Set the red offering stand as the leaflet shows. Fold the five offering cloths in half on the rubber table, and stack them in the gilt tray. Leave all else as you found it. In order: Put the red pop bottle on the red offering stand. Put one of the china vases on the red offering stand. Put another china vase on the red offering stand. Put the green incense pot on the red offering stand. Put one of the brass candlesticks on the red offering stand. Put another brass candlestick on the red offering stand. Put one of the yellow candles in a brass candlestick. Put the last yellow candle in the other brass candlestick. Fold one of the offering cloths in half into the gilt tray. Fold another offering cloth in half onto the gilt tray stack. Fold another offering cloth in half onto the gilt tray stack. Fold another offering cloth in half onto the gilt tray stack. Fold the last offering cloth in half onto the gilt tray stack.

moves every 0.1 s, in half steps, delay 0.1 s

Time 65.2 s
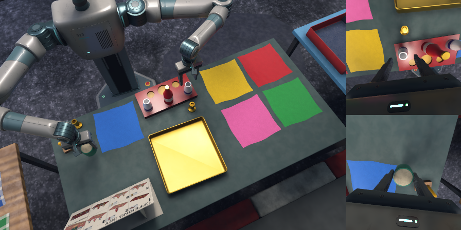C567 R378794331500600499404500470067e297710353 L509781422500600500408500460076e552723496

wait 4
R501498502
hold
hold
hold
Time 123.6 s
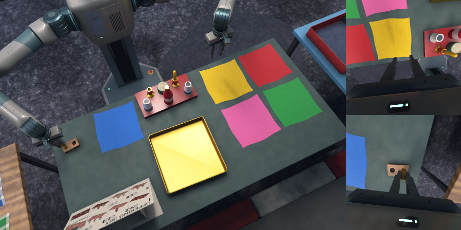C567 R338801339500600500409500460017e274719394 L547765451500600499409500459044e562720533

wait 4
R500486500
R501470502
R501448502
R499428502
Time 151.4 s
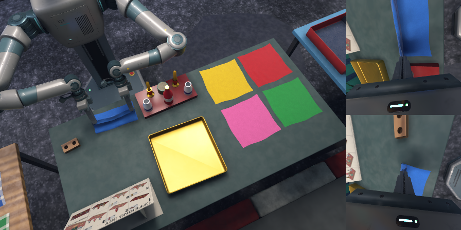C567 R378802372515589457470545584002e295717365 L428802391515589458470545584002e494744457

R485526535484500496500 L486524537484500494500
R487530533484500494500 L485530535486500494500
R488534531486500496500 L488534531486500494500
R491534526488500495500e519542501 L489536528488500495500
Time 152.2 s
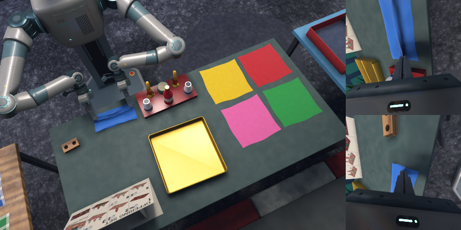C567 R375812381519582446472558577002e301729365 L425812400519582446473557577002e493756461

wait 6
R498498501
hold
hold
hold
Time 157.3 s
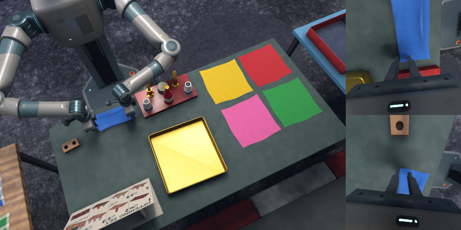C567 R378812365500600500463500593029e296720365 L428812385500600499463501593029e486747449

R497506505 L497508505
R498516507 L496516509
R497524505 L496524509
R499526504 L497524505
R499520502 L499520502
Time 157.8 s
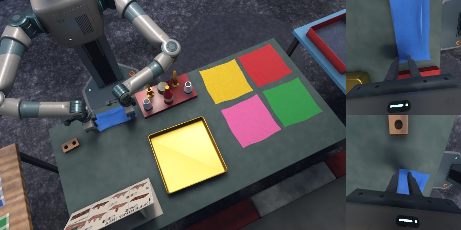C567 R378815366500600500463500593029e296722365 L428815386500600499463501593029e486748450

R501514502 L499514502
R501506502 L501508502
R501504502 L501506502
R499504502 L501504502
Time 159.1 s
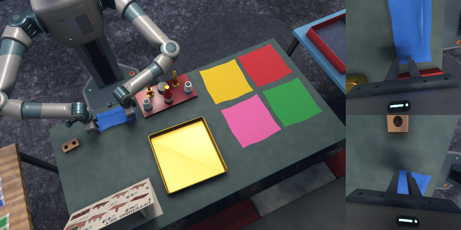C567 R378818366500600500463500593026e297724365 L428818386500600500463500593028e485750449

R497504505498500501493 L499504504500500500493
R496504507 L498504507
R495504510500500500495 L497504511500500500494
R495504512 L496504514
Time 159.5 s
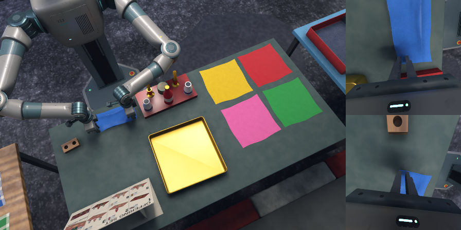C567 R378818366500600500463500593013e297724365 L428818387500600500463500593016e485750450

R495504512500500500497 L496504514500500500497
R494504514 L496504514
R495504512 L497504511502500499497
R495504512 L497504511
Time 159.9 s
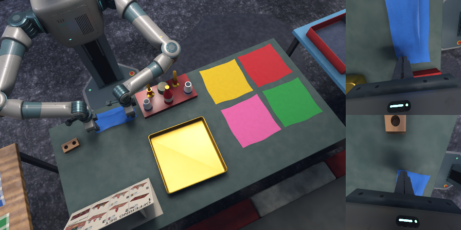C567 R377818368500600499463501593000e296724365 L427818388500600499463501593004e486751450

L498504509
R496506507
L500504506
L500504506500500500504
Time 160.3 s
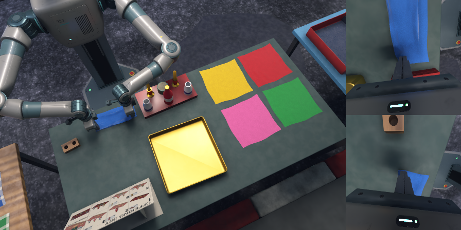C567 R377818369500600499463501593000e296724365 L427818389500600499463501593002e486751450

R497504503
hold
hold
hold
hold
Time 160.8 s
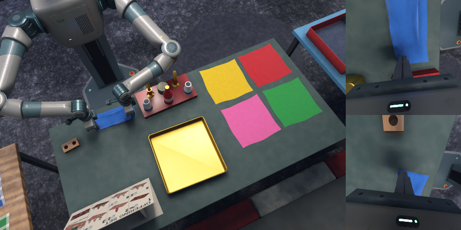C567 R377818369500600499463501593000e296724365 L427818389500600499463501593002e486751451

R497502503 L499502504500498500516
R497498505 L499498504
R495490506 L499492504
R496480507 L498484507
R495464520 L494468514
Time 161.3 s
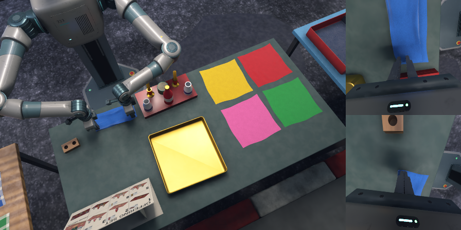C567 R377818369500600500463500593000e296724365 L427818389500600499462501593018e486751451

R497456538 L488456524
R494464560 L480462539
R495482570 L475478549
R496496564 L476494547
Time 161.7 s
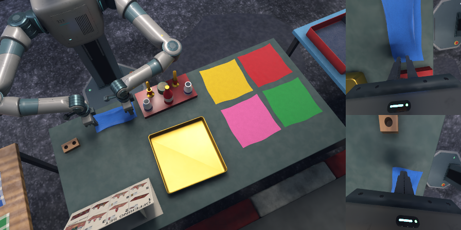C567 R376812374500600499463501593000e295720365 L425812393501600499462501593018e487748451

R497500549 L481500535
R498500528 L487500520
hold
hold
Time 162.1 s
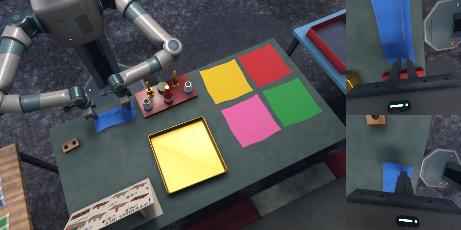C567 R376811383500600499463501593000e296721365 L422812399501600499462501593018e488749452

hold
R499498502
R499500502 L501500502500500500493
R499510502 L499508504
R500520500 L498518507500500500497
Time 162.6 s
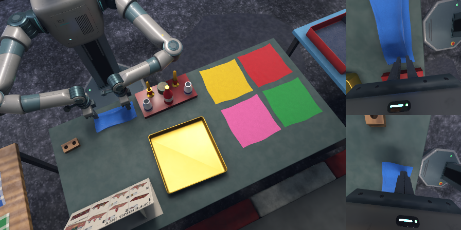C567 R375812384500600500463500593000e296721365 L421812399500600499462501593018e488749452

R500528500 L498524507
R501530498 L498524507500500500497
R500522500 L499518504
R500512500 L499512504
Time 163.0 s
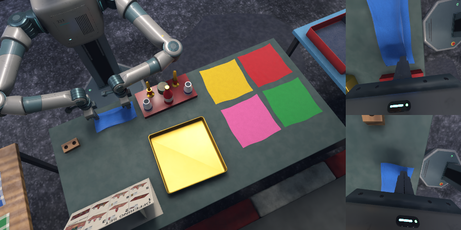C567 R375816383500600500463500593000e296724365 L421815400500600499462501593000e488751453

R501504502
R501502502 L499502502
R499502502 L499502502
R499504502
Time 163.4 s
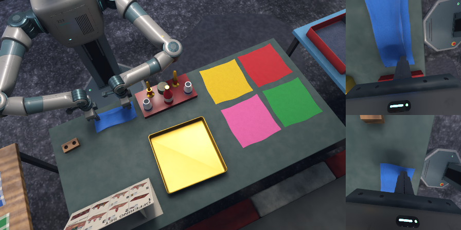C567 R376818383500600500463500593000e297725365 L421817400500600499462501593000e487752453

L498502501
R499504502 L500502500
L500504500
L501504502
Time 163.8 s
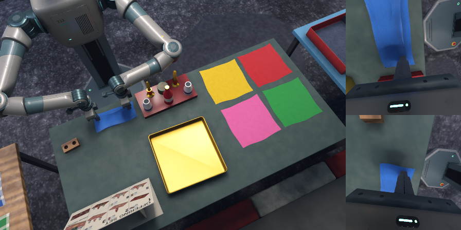C567 R376818383500600500463500593000e297725365 L421818400500600499462501593000e487753453

hold
hold
R500502500
R501502498 L501500498
R502502491 L502500491
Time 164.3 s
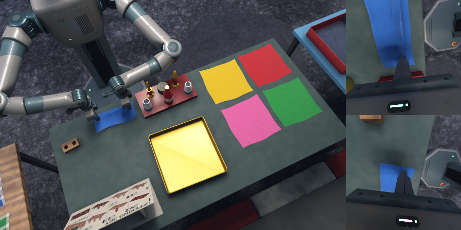C567 R376818383500600500463501593000e297725365 L421818400500600499462501593000e487753453

R506502484 L505500482
R509502474 L509500474
R513502467 L513500465
R516502460 L514502461
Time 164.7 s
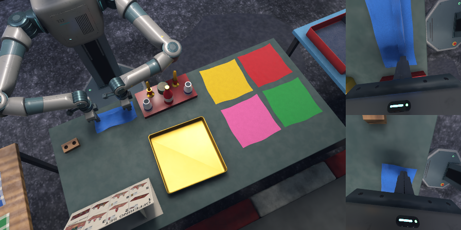C567 R376818381500600500463500593000e297725365 L421818399500600499462501593000e487753452

R514502456 L515502458
R516502454 L517500458
R516502454 L516500456
R516502456 L516500456
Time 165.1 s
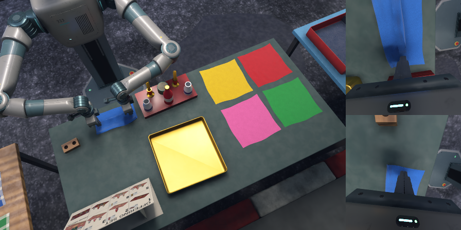C567 R379818374500600500463500593000e298725365 L424818391500600500462500593000e485752450

R516502454 L516500456
R516502454 L516500456
R516502454 L516500456
R516502456 L516500454
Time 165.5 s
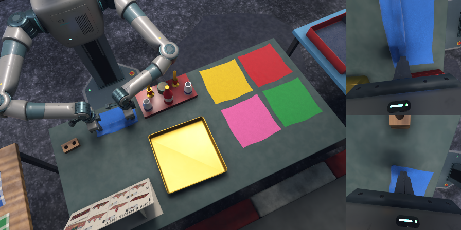C567 R382818366500600500463500593000e301726365 L427818383500600500462500593000e483751447

R516502456 L516500456
R516502456 L516500456
R516500454 L516500456
R516500454 L516500456
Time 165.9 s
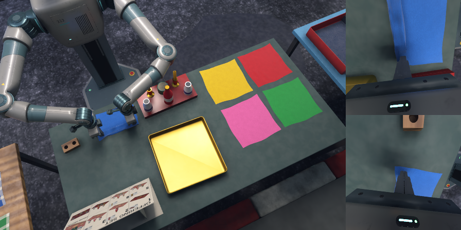C567 R384818359500600500463500593000e303726365 L429818376500600500462500593000e480750444

R516502454 L516500456
R516502456 L516500456
R516502456 L516502456
R516502454 L516500456
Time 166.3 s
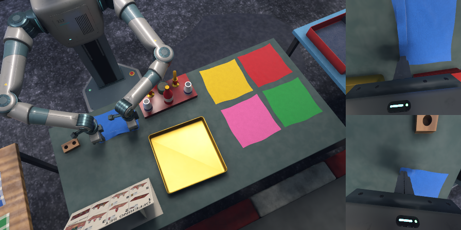C567 R387818351500600500463500593000e307727365 L432818368500600500462500593000e476749441

R516502454 L516500454
R516500454 L516500456
R514500461 L514500461
R511500468 L511500468
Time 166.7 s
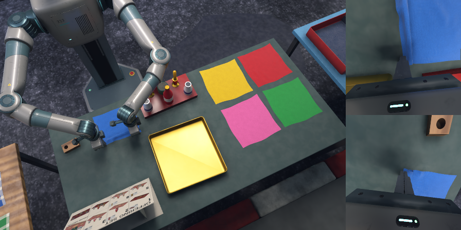C567 R390818342500600500463500593000e311728366 L435818359500600500462500593000e471747437

R510500476 L510500476
R507500481 L508500483
L505500490
hold
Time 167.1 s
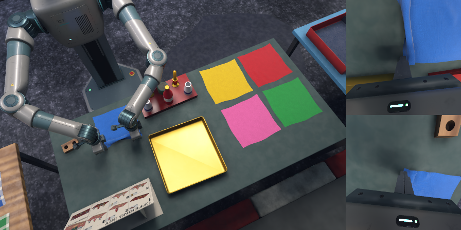C567 R392818337500600500463500593000e315729366 L437818355500600500462500593000e468747434

hold
hold
R500488500 L499488502
R500480500 L499478502
R501478502 L499478502
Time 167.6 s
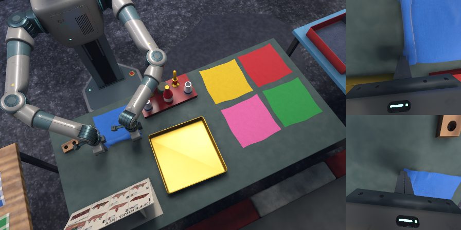C567 R392818337500600500463500593000e315729366 L437818354500600500462500593000e468746434

L499484502
hold
hold
hold
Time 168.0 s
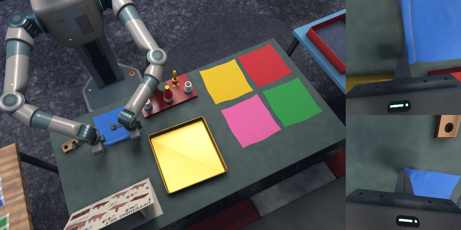C567 R392816337500600500463500593000e314727366 L437816354500600499462501593000e468745434

R497490503500500500540 L497490505500500500540
R496482507 L496482509
R490470517 L493470521
R488466531 L489466534
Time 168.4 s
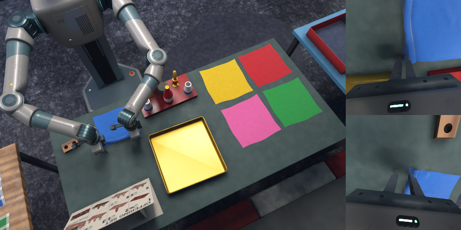C567 R392815337500600500463500593040e314727366 L437814354500600499462501593027e469745434

R478470548500498500500 L485472554
R473482564 L479484571
R467494574 L478496581502500501500
R468500576 L476502584
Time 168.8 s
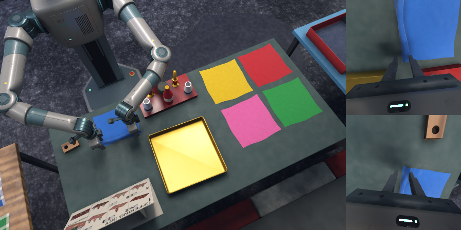C567 R389810344500600499462501593040e308723365 L435810362501600499462501593040e474744438

R470502569 L480504575
R475506559 L483508563
R483512540 L488512545e515510516
R488516524 L491516528
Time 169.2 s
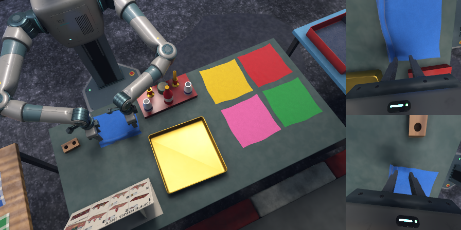C567 R384810354500600499462501593040e301723365 L431810373500600499462501593040e481747444

R495512510
hold
L499500502
hold
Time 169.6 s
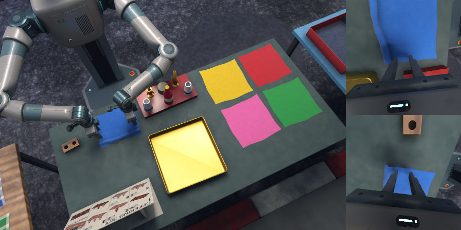C567 R383813358500600500462500593040e300724365 L430813378500600500462500593040e482748446

hold
R501504504 L501502502
R501512504 L501512504
R501522504 L501520504
R501526504 L501524504
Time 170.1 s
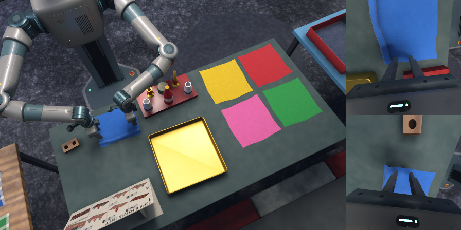C567 R383814359500600500462500593040e300725365 L430814378500600500462500593040e482749446

R501522504 L501520502
R501514502 L501516502
R501508502 L501510502
R499508502 L501506502
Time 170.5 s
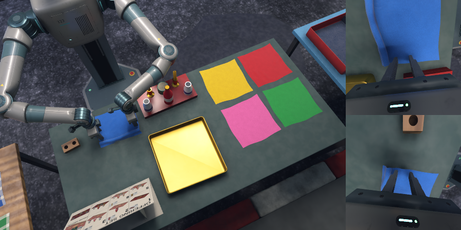C567 R383818359500600500462500593040e301727365 L430818378500600500462500593040e482751446

R499506502 L501504502
R499508502 L501506502
hold
R499506502
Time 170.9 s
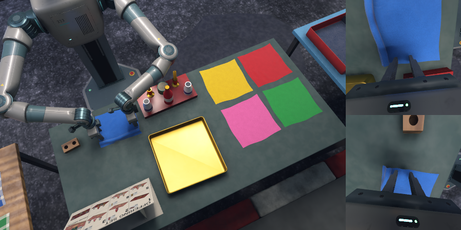C567 R383818359500600500462500593040e301728365 L430818378500600500462500593040e481751446

hold
R499504502
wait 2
R499504502500500500493 L499504502500500500493
hold
R499504502500500500493 L499504502500500500493
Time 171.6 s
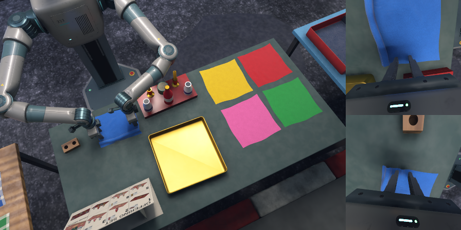C567 R383818359500600500462500593034e301728365 L430818378500600500462500593034e481751446

hold
R499504502500500500493 L501504502500500500493
hold
R500504500500500500493 L501504502500500500493
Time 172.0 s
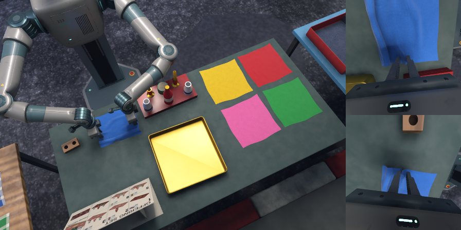C567 R383818359500600500462500593021e301728365 L430818378500600500462500593024e481751446

hold
R498506501500500500494 L501504502500500500493
hold
R499504502500500500497 L499504502500500500496
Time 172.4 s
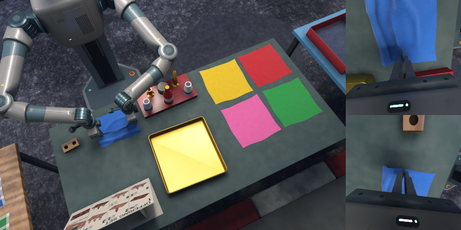C567 R383818359500600500462500593008e301728365 L430818378500600500462500593011e481751446

hold
R499506502502500499497 L501504502500500500497
hold
R499504502
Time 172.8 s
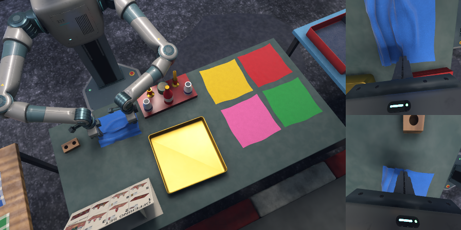C567 R383818359500600500462500593002e301728365 L430818378500600500463500593002e481751446

R499504502500500500504
hold
R499506502 L500504500500500500504
hold
hold
hold
R499504502
hold
R499506502
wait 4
R499496502 L500496500
R499488502 L500486500
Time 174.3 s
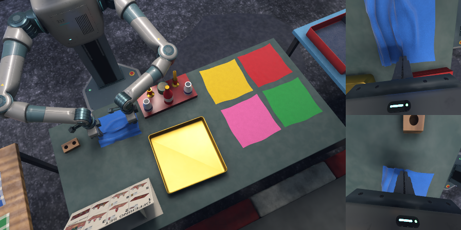C567 R383818359500600500462500593002e301728365 L430818378500600500463500593002e481751446

R499470502 L501470502
R499452502 L499452504
R497434505 L498436507
R496426507 L496426507
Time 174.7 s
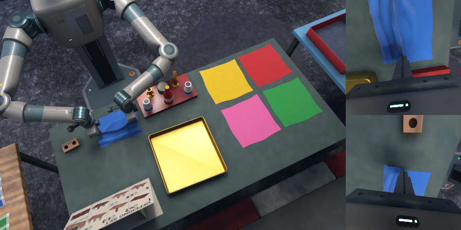C567 R383813359500600500462500593002e300726365 L431813378500600500462500593002e482749446

R495422512 L495422512
R492422515 L494422516
R490424522 L492422523
R488426524 L491424528
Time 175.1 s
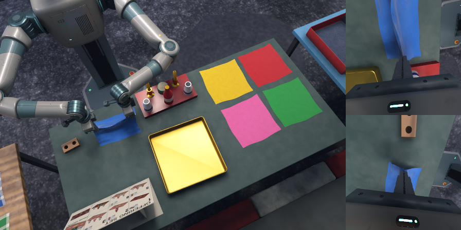C567 R382800360500600500462500593002e298719365 L430800380500600500463500593002e483743445

R489432526 L491432528e508462498
R490442522 L493442525e511458501
R490456517 L495458518e508452498
R493468512 L496468514e509460502
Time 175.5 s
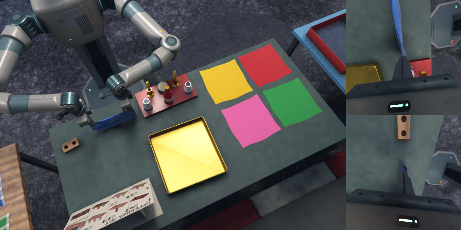C567 R380789364500600500462500592002e296712366 L429789384500600500463500593002e485736445

R496482509 Le504478501
hold
hold
L499498502
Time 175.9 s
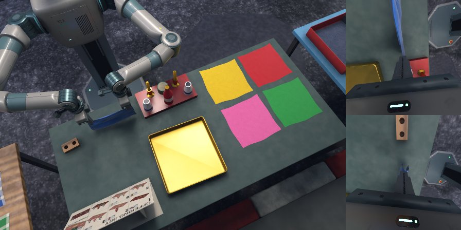C567 R380786365500600500462500593002e295710366 L428786385500600500463500593002e487731446

hold
hold
hold
hold
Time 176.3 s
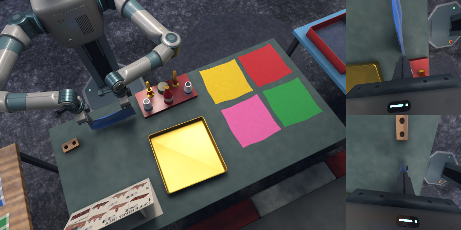C567 R380786365500600500462500593002e295710366 L428786385500600500463500593002e487731446

hold
hold
hold
hold
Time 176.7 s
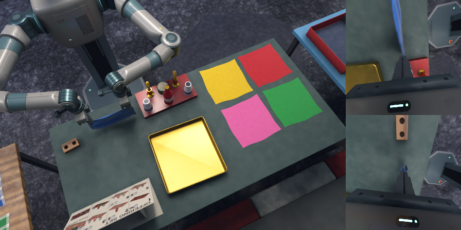C567 R380786365500600500462500593002e295710366 L428786385500600500463500593002e486731446

hold
hold
hold
hold
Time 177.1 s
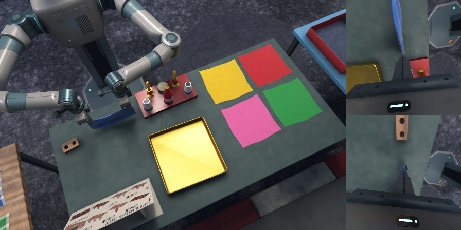C567 R380786365500600500462500593002e295710366 L428786385500600500463500593002e486731446

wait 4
R501504498 L502504499
R503510495 L503510495
R505522488 L505522488
R509530481 L509530481
R511534472 L513534471
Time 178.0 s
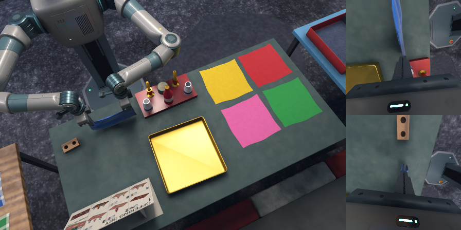C567 R380788364500600500462500593002e295711366 L429788384500600500463500593002e486732445

R513534467e520516498 L515534466
R516534462 L515534465
R516534462 L515534465
R517534464 L516536462
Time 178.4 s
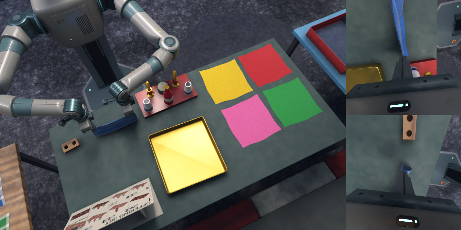C567 R383795358500600501462499593002e298714365 L431795378500600501463499593002e484735444

R515536465 L517536464
R513538465 L515538465
R513538465 L513538467
R513540467 L513540467
